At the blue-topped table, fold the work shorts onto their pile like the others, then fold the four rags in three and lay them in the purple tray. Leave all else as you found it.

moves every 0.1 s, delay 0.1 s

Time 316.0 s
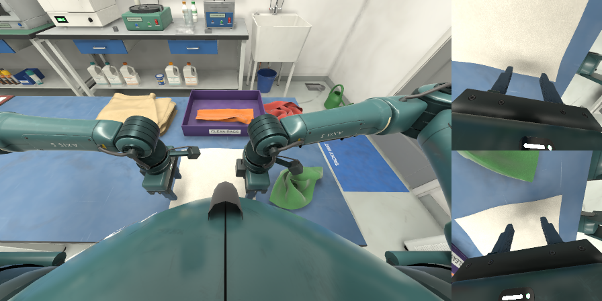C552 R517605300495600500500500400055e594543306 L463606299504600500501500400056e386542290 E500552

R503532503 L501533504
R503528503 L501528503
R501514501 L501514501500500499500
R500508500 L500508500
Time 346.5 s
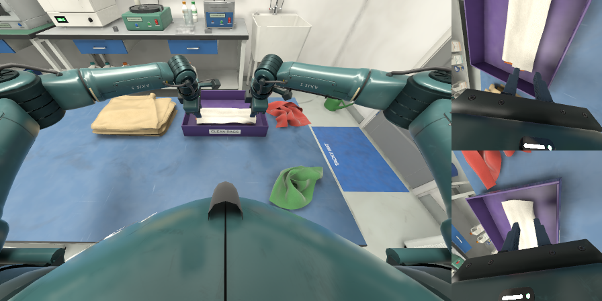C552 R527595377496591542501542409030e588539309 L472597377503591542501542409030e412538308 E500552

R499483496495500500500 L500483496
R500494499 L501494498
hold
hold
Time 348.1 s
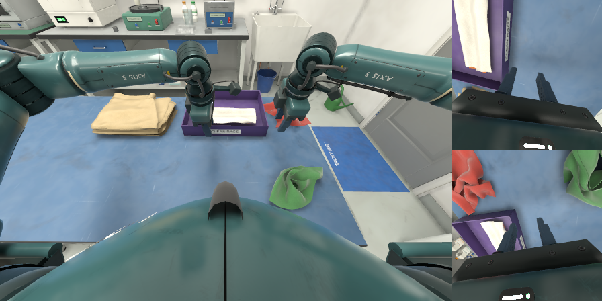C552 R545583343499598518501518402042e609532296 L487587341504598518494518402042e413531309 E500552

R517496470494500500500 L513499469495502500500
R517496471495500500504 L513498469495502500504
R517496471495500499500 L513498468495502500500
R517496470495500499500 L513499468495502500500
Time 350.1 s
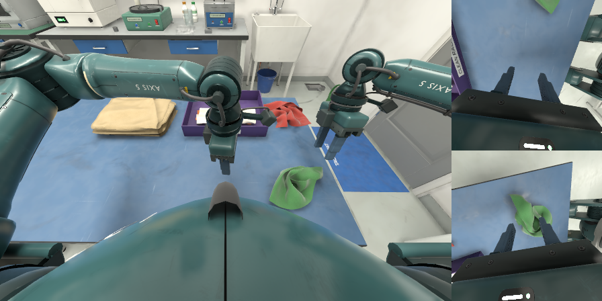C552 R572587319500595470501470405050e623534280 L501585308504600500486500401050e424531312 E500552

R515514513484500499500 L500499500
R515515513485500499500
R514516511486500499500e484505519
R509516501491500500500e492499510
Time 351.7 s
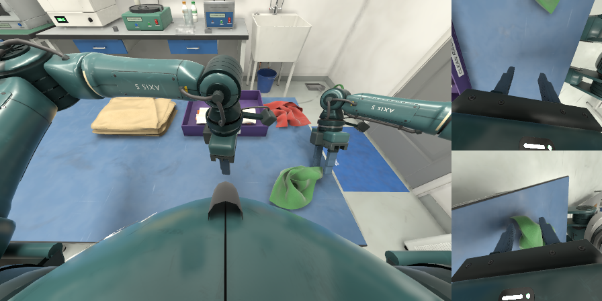C552 R579608316500583444500444417050e618541287 L501585308504600500486500401050e424531312 E500552

hold
R500500500
hold
R500500500500500500460
R500500500500500500460
R500499500500500500460
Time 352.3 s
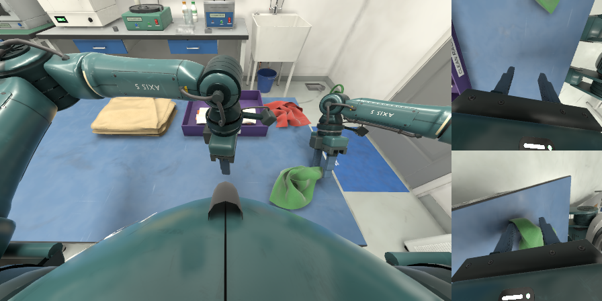C552 R579610315500583444500444417049e618542286 L501585308504600500486500401050e424531312 E500552

R500499500500500500460
hold
hold
hold
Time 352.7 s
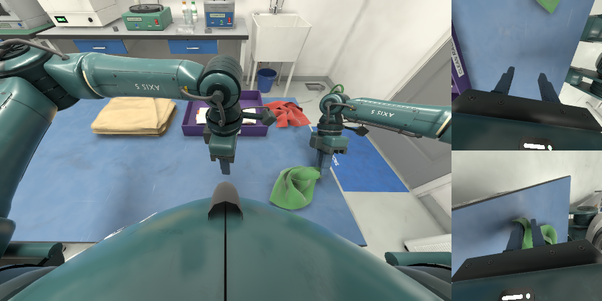C552 R579609315500583444500444417013e618542286 L501585308504600500486500401050e424531312 E500552

hold
hold
R499498500 L499500501500500499500
R496486501504500500500 L493498504500498495500
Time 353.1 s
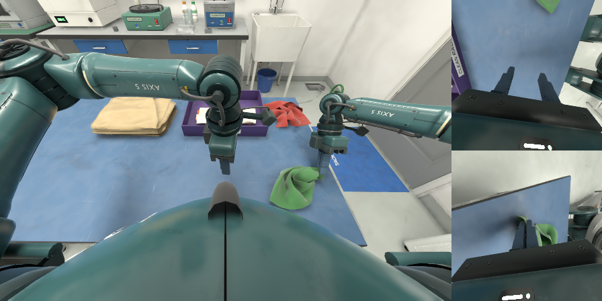C552 R579609315500583444500444417003e618542286 L501585308504600500486500401050e424531312 E500552

R492472501508500500500 L486496507499496492500
R490465501510500500500 L482496508499495490500
R490465501510500500500 L482496508499495490500
R490466502510500500500e505484492 L482496509499495490500
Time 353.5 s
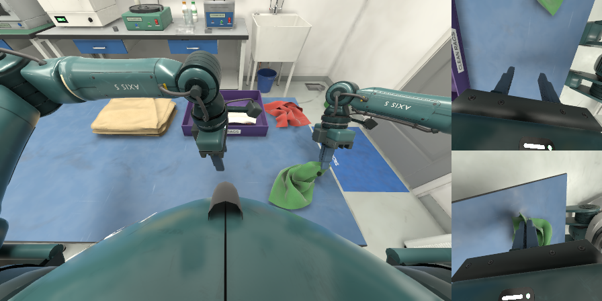C552 R577600315500588452500452412003e621538283 L496584310515599499491501400050e414533309 E500552

R490466502509500500500e505484492 L483495509499495490500
R490466501509500500500 L482495509500495490500e468506480
R490465502509500501500 L483496509500495490500e469504479
R486466503509500501500 L485496508499497489500
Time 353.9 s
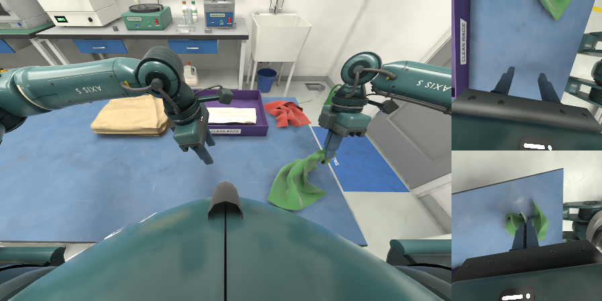C552 R573585316501594465500465406003e623532279 L489582314529596500498501400050e399536301 E500552

R483467504508500501500 L487496506499499488500
R481467505508500501500 L488496506500500488500
R481467505508500502500 L488497506500500488500
R481468505508500502500 L489497506500500488500
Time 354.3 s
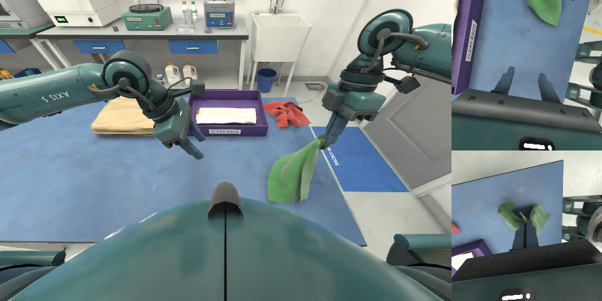C552 R566571317499597478501478403003e622527280 L483580317545589500501500400050e388540292 E500552

R481468505508500502500 L489497506500500488500
R481467505508501501500 L488496506500500488500
R481467505508501501500 L488496506500500488500
R481467505508500502500e489481506 L488496506500500488500
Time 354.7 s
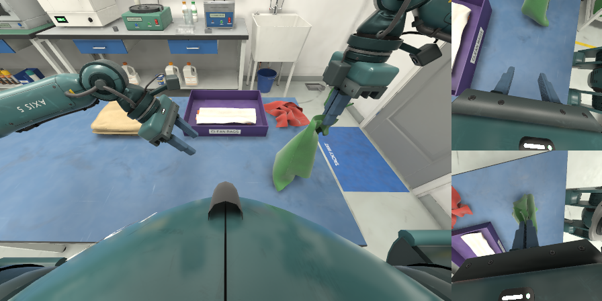C552 R558557319497599490501490401003e619521283 L478579319560580500501500400050e380544282 E500552

R481468505508500502500 L489497506500500488500
R480472505507500501500 L492498505500500489500
R479476505506500501500 L496499503500500491500
R479478505505500502500 L498499502500500492500
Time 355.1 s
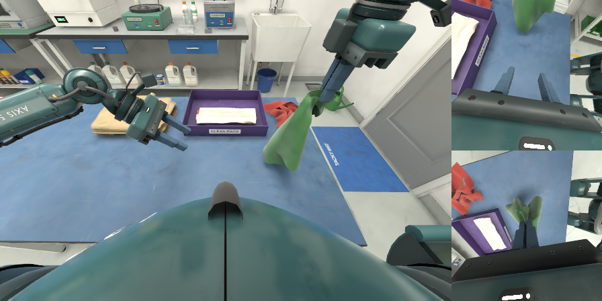C552 R550543321495600501501501400003e614513286 L473577322573568501501500400050e375546274 E500552

R479478505506500502500 L498499502500500492500
R479478505506500501500 L498499502500500492500
R479478505506500501500 L498498503500500492500
R479478505505500502500 L498499502500500492500
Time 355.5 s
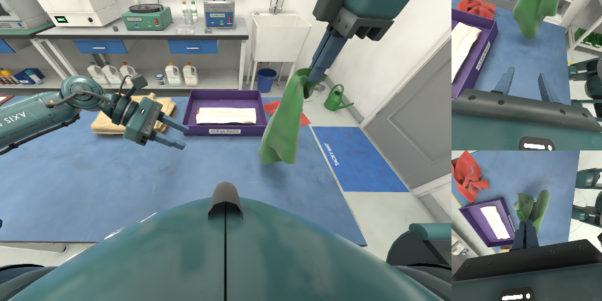C552 R541534323493599509501509400003e608508289 L472577322581559501501500400050e374548270 E500552

R479478505505500502500 L498499502500500492500
R479478505506500501500 L497499502500500492500
R480479504506500501500e485484502 L497499503500500492500
R487487502e491489500
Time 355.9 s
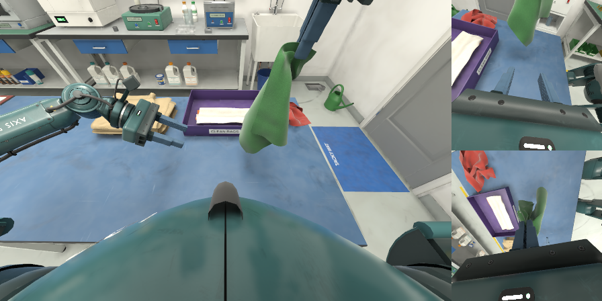C552 R532524325491598517500517401003e600502292 L471576323587549501501500400050e373550268 E500552

R496496501
hold
hold
hold
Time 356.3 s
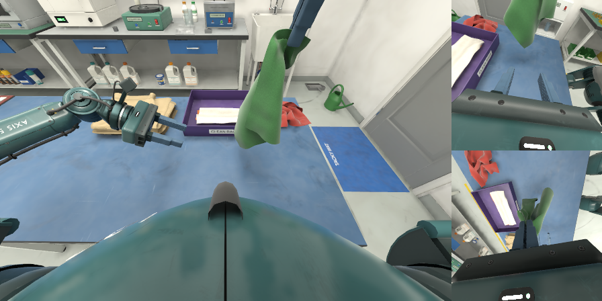C552 R528521325490598519500520402003e598499292 L471577324589546501501500400050e373551267 E500552

hold
R500500500
hold
hold
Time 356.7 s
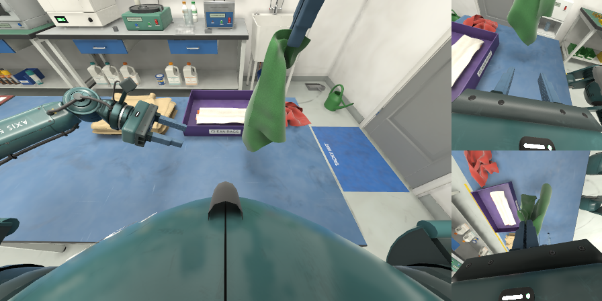C552 R528521325490598519500519402003e598499292 L471577324589546501501500400050e373551267 E500552

hold
hold
hold
hold
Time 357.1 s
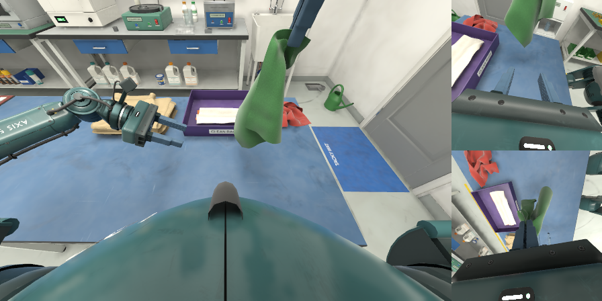C552 R528521325490598519500519402003e598499292 L471577324589546501501500400050e373551267 E500552

hold
hold
hold
hold
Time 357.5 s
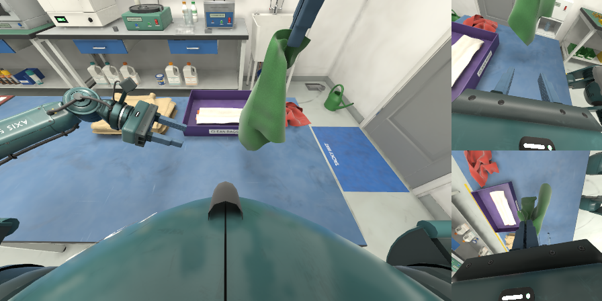C552 R528521325490598519500519402003e598499292 L471577324589546501501500400050e373551267 E500552

hold
hold
hold
hold
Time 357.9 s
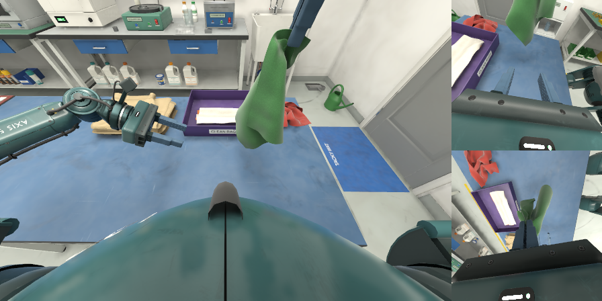C552 R528521325490598519500519402003e598499292 L471577324589546501501500400050e373551267 E500552

hold
hold
hold
hold
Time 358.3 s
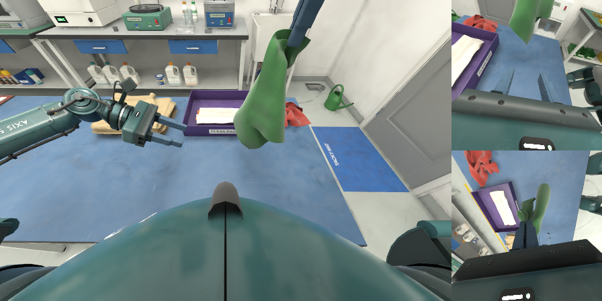C552 R528521325490598519500519402003e598499292 L471577324589546501501500400050e373551267 E500552

hold
hold
hold
hold
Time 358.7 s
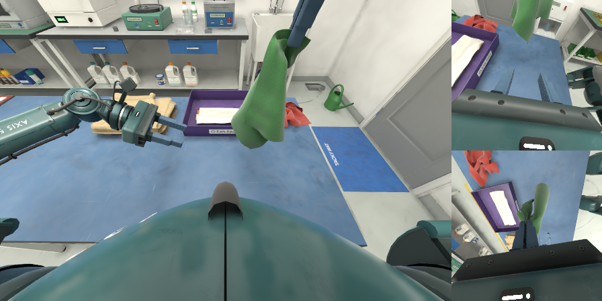C552 R528521325490598519500519402003e598499292 L471577324589546501501500400050e373551267 E500552

hold
hold
hold
hold
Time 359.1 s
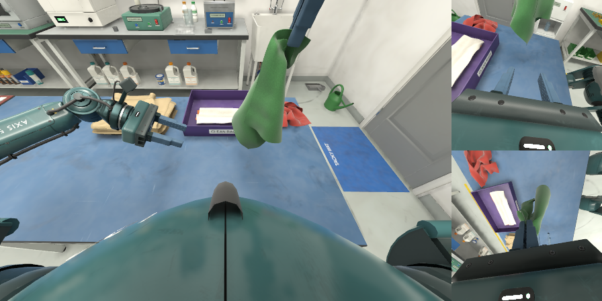C552 R528521325490598519500519402003e598499292 L471577324589546501501500400050e373551267 E500552

hold
hold
hold
hold
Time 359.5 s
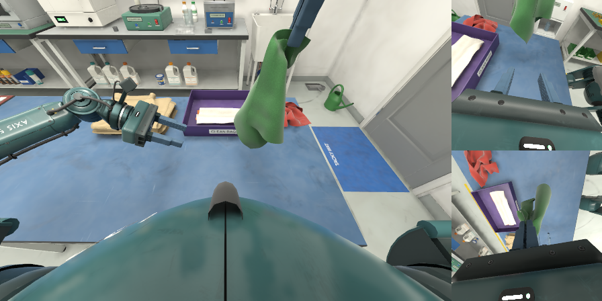C552 R528521325490598519500519402003e598499292 L471577324589546501501500400050e373551267 E500552

hold
hold
hold
hold
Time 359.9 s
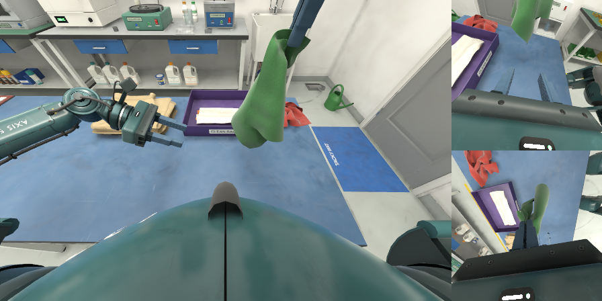C552 R528521325490598519500519402003e598499292 L471577324589546501501500400050e373551267 E500552

hold
hold
hold
hold
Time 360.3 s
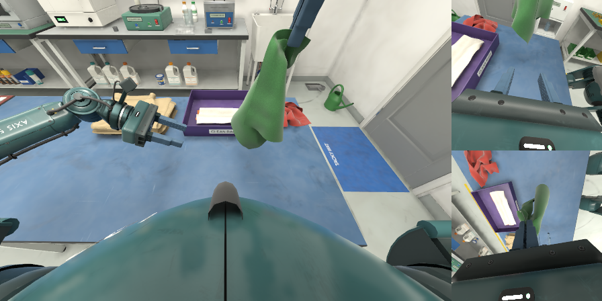C552 R528521325490598519500519402003e598499292 L471577324589546501501500400050e373551267 E500552

hold
hold
hold
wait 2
L510487501500503498497
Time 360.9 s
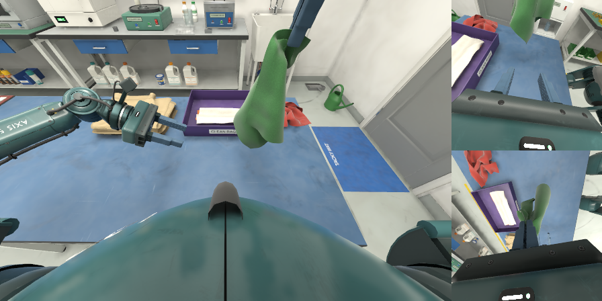C552 R528521325490598519500519402003e598499292 L471577324589546501501500400050e373551267 E500552

L521475502499507496493
L526470503499508496500
L526471503499508496497e515497528
L525470503499508495500e516497527
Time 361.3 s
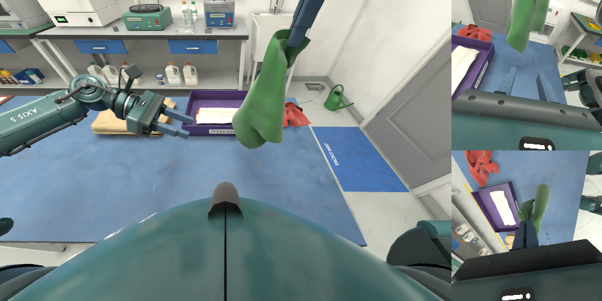C552 R528521325490598519500519402003e598499292 L478568325591542493493499400043e376552274 E500552

L525470503499508495497
L525470503500508495500
L525470503500507495496
L525470503499507495500
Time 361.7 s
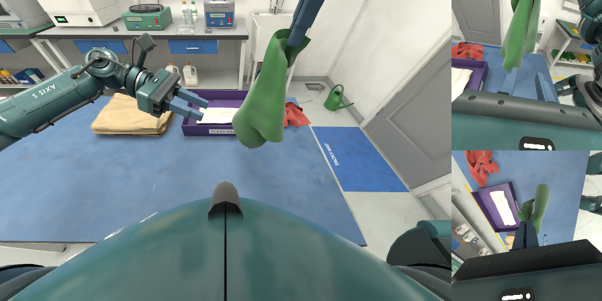C552 R528521325490598519500519402003e598499292 L489556326592536482481499402037e384551286 E500552

L526471503499508496497
L526471503499508496500
L525473502499507496500
L523485499500504497500
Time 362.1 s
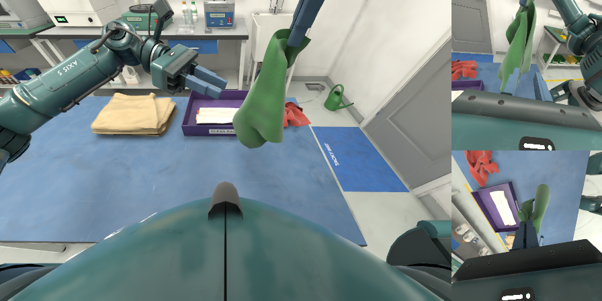C552 R528521325490598519500520402003e598499292 L500543327591529471470499405030e395549297 E500552

L522498495
L521506492
L519506492
L512504496
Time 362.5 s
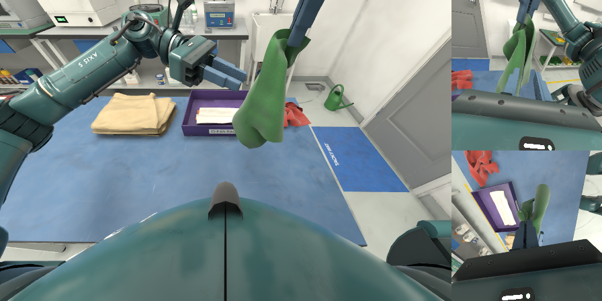C552 R528521325490598519500519402003e598499292 L510540326591527468466500406030e402549302 E500552

hold
L500501500
hold
L500498500500500500495
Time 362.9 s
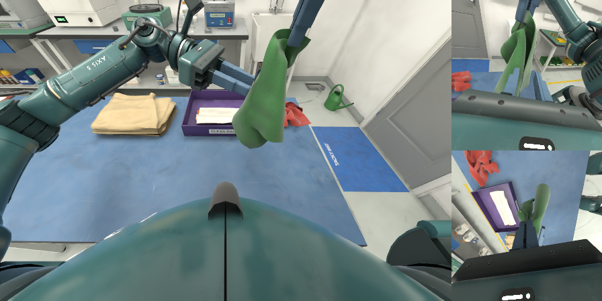C552 R528521325490598519500519402003e598499292 L513541325591527468467500406030e403549303 E500552

L502490499
L504481498500500500492
L505477497e503484504
L506478497
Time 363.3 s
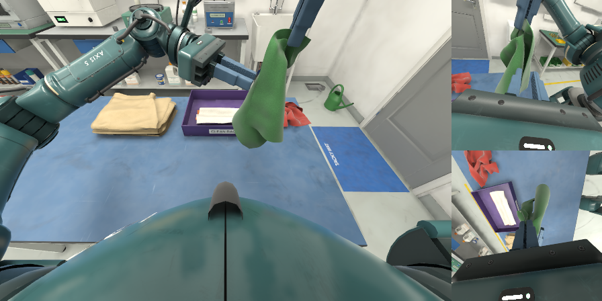C552 R528521325490598519500519402003e598499292 L514537324591527468467500406020e404547304 E500552

L509487496
L513498495
L516504494
L515505494
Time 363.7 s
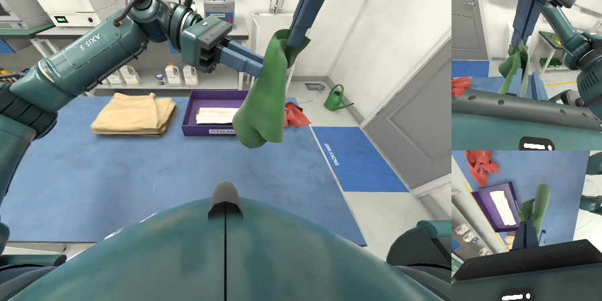C552 R528521325490598519500519402003e598499292 L517532323591527468467500406020e407543306 E500552

L510503497
hold
L500500500
hold
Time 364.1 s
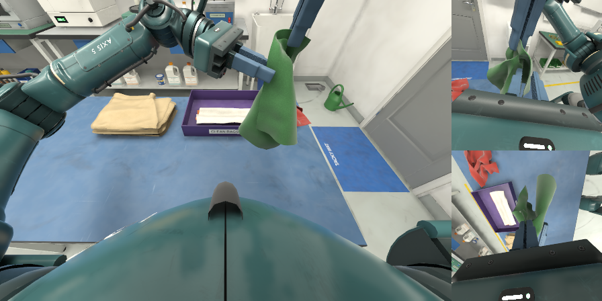C552 R528521325490598519500519402003e598499292 L522533321591527468467500406020e409543307 E500552

hold
hold
hold
hold
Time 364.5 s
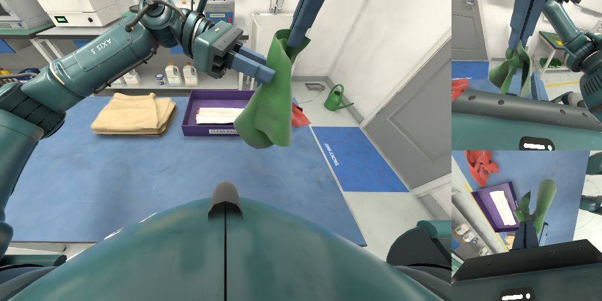C552 R528521325490598519500519402003e598499292 L522533321591527468467500406020e409543307 E500552

hold
hold
hold
hold
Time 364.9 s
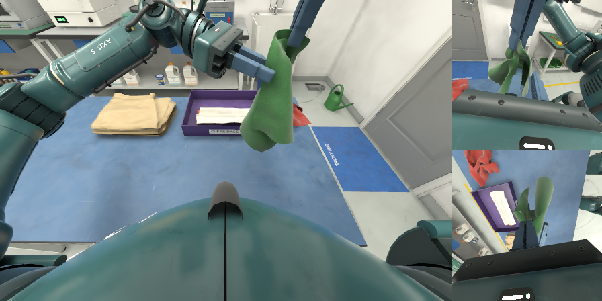C552 R528521325490598519500519402003e598499292 L522533321591527468467500406020e409543307 E500552

hold
hold
hold
hold
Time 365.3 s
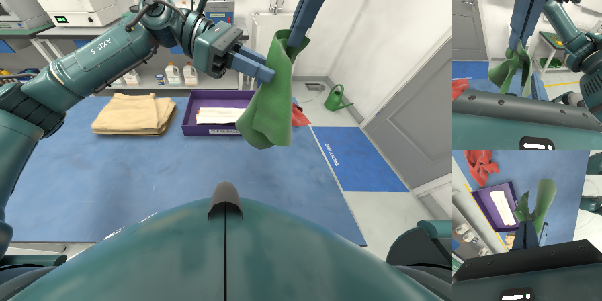C552 R528521325490598519500519402003e598499292 L522533321591527468467500406020e409543307 E500552

hold
hold
hold
hold
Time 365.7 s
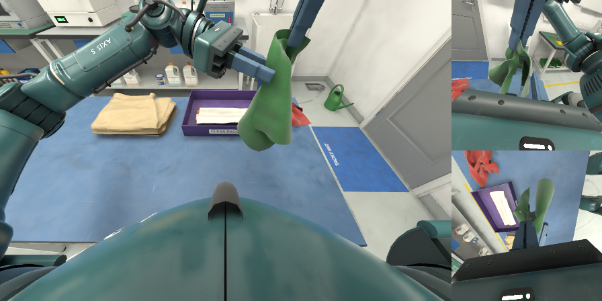C552 R528521325490598519500519402003e598499292 L522533321591527468467500406020e409543307 E500552

hold
hold
hold
hold
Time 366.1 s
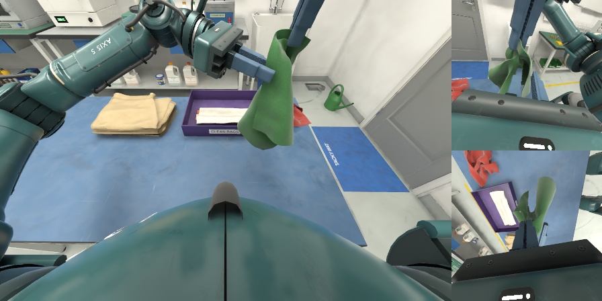C552 R528521325490598519500519402003e598499292 L522533321591527468467500406020e409543307 E500552

hold
hold
hold
hold
